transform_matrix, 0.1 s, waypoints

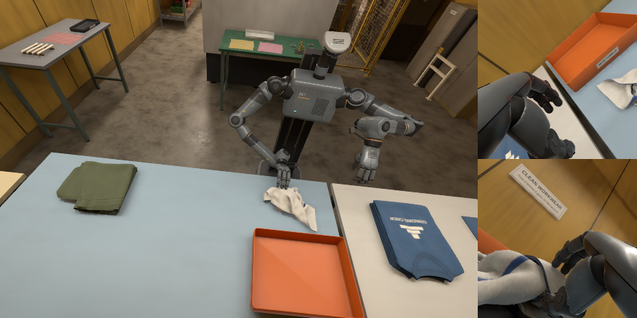R 555 -85 67, 88 -1 -47, 47 0 88, 45, tips 17 16 124, 26 78 125, 6 78 124, -15 78 121. L 541 196 249, 1 -1 -100, -100 0 -1, 55, tips 16 -11 123, 27 -83 124, 6 -83 124, -16 -82 121. Base. Camera 1234 -260 959, -67 -7 -74, -19 98 8
right matrix: 0.006 0.467 0.884 0.555 1.000 0.000 -0.007 -0.085 -0.003 0.884 -0.467 0.067; gripper: 0.045; thumb: 0.017 0.016 0.124; index: 0.026 0.078 0.125; middle: 0.006 0.078 0.124; ring: -0.015 0.078 0.121
left matrix: 0.003 -1.000 0.008 0.541 -1.000 -0.003 -0.007 0.196 0.007 -0.008 -1.000 0.249; gripper: 0.055; thumb: 0.016 -0.011 0.123; index: 0.027 -0.083 0.124; middle: 0.006 -0.083 0.124; ring: -0.016 -0.082 0.121
base: 0.000 0.000 0.000

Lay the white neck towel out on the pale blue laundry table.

right matrix: 0.006 0.467 0.884 0.554 1.000 0.000 -0.007 -0.085 -0.003 0.884 -0.467 0.067; gripper: 0.037; thumb: 0.017 0.021 0.124; index: 0.026 0.073 0.125; middle: 0.006 0.073 0.124; ring: -0.015 0.073 0.121
left matrix: -0.002 -1.000 0.010 0.541 -1.000 0.002 -0.006 0.196 0.006 -0.010 -1.000 0.249
